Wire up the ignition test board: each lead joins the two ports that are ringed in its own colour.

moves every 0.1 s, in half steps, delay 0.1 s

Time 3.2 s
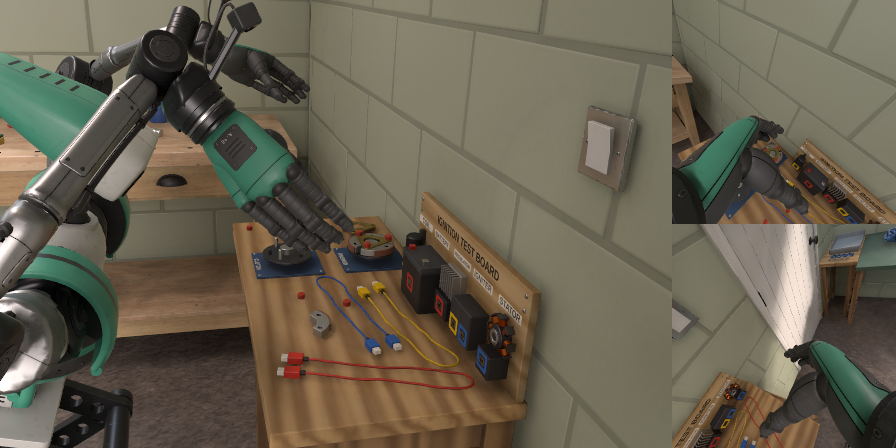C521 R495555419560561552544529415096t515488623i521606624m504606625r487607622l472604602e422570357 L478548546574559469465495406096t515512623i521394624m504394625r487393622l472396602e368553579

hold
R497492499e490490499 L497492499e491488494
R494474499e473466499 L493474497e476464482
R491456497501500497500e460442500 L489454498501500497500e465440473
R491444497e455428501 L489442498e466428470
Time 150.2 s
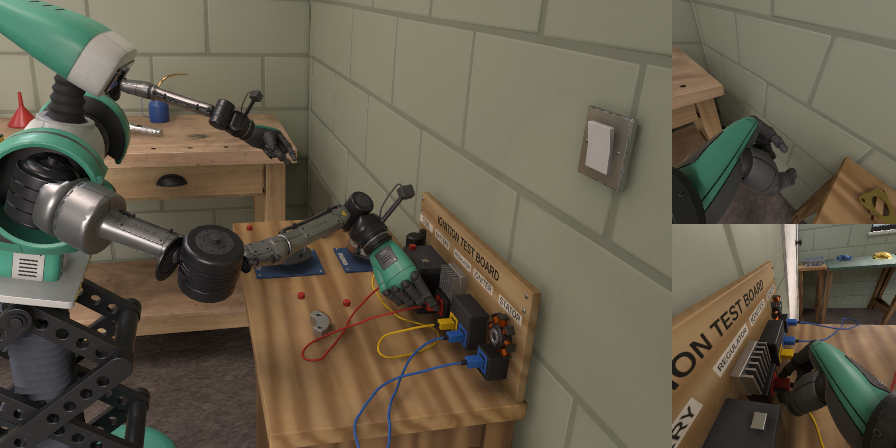C521 R547634506569572504507499400003t510536622i515561627m507545563r490543556l478542550e453604471 L469613668567571478470500405015t514474624i515432625m507457574r490459566l478461560e347564665

R508514504502500477500
hold
hold
hold
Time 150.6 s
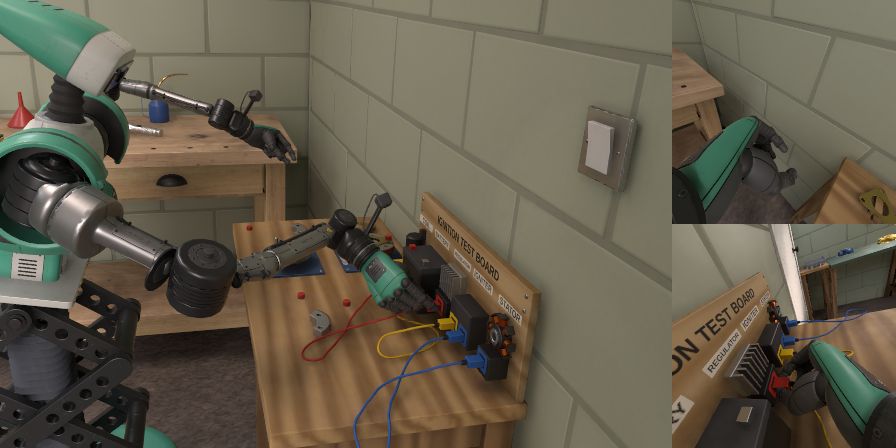C521 R547635506581558505506500400003t511536623i515561627m507545563r490543556l478542550e450607468 L469613667568570478470500405015t514474624i515432625m507457574r490459566l478461560e347564665

R514504503500496514500
R516498502498494530500
R517494503497496538500
R518492505497498535500
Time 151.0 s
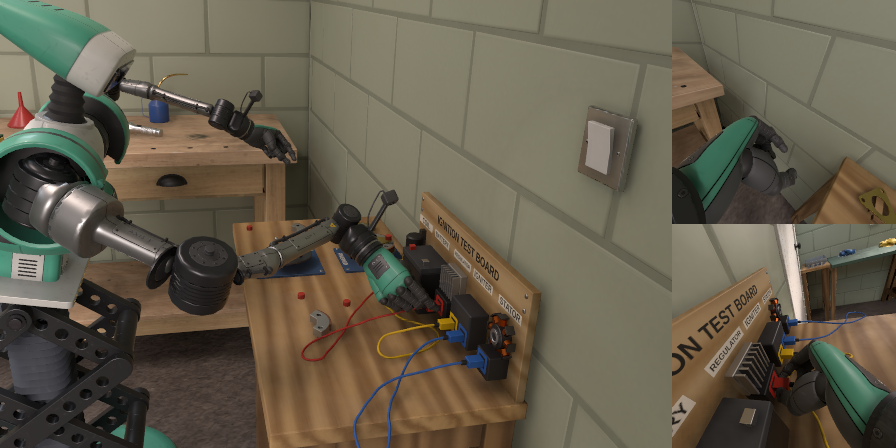C521 R547634506574567506508500400003t511536623i515561626m507545563r490543556l478542550e451606469 L469613667568570478470500405015t514474624i515432625m507457574r490459566l478461560e347564665

R512500504498498508500
R508508504502498477500e492508484
R505514504504498466500e488514474
R507516503505498468500
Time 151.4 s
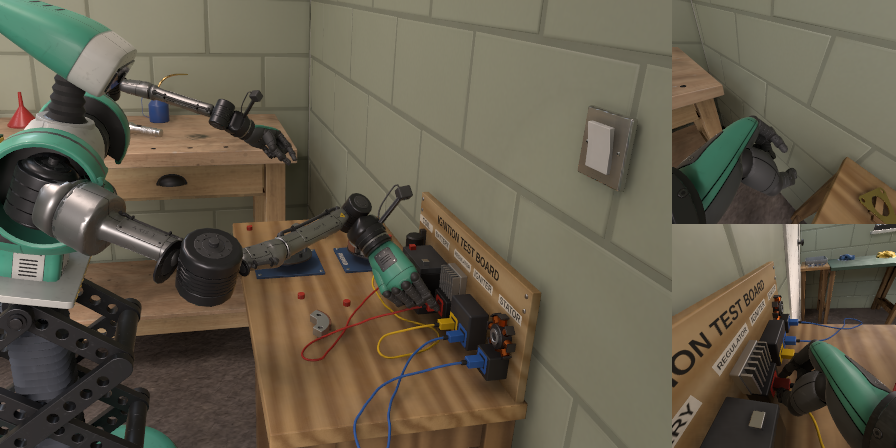C521 R547634507570572505508499400003t510536623i515561626m507545563r490543556l478542550e452604470 L469613668568570478470500405015t514474624i515432625m507457574r490459566l478461560e347564665

R509514503502498482500
hold
hold
R506504501
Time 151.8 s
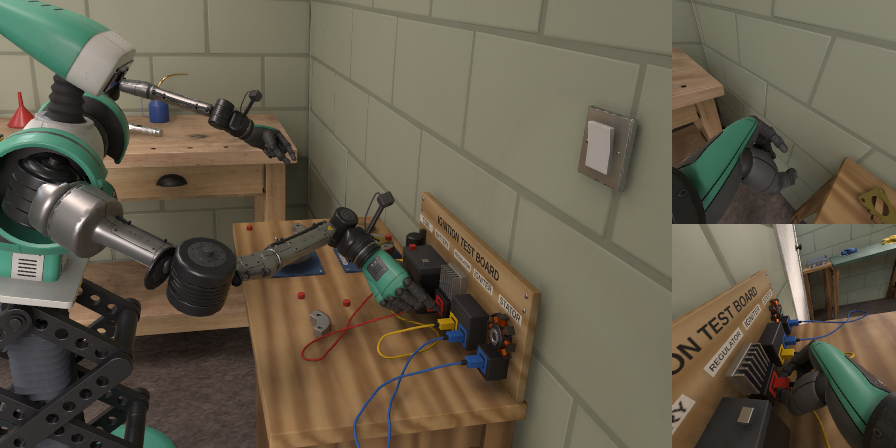C521 R547635507579561506508500400003t511535623i515561626m507545563r490543556l478542550e451606467 L469613668568570478470500405015t514474624i515432625m507457574r490459566l478461560e347564665

R500500500500500500500t507525490
R500500500t506518494i505475490m500500502r500499502l500499501
Rt504503499i501493496m500498506r500499503l501499503
Rt504492501i500505499m500499510r500498508l501498508
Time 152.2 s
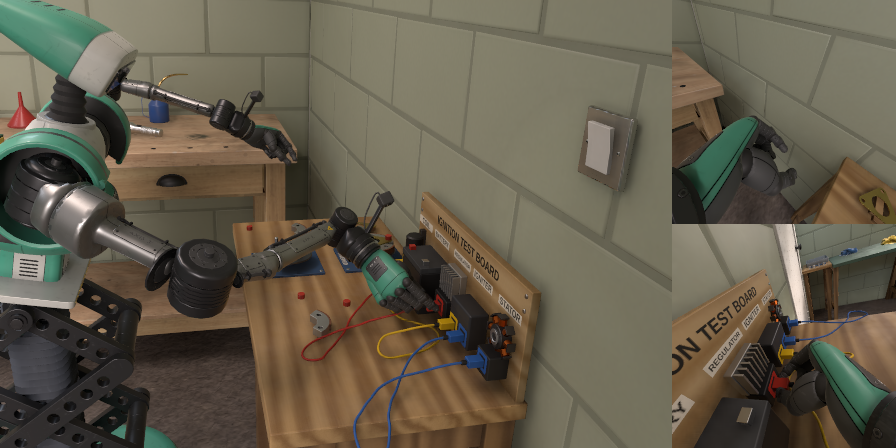C521 R547634506579561506508500400003t511535623i515561626m507545563r490543556l478542551e451606467 L470613668567571478470499405015t514474624i515432625m507457574r490459566l478461560e347564665

Rt504491501i500507499r500499505l501498505
Rt504490502i500507500m499500505l500499503
Rt501495501i500504500r500500502l500500502
R499498498i500501500m500500502l500500502
